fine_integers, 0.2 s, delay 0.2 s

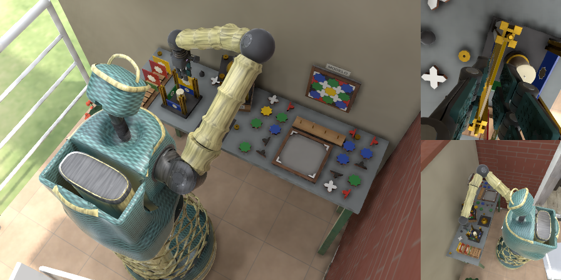R 556 100 157, 1 0 -100, -100 3 -1, 16. Base. Camera -401 -694 1678, 40 29 -87, 49 -87 -6
55617,9995,15730,-21812,22561,-143,1642,0,0,0

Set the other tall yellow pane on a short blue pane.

55644,10067,16508,-21821,22573,-159,1400,3,1,1
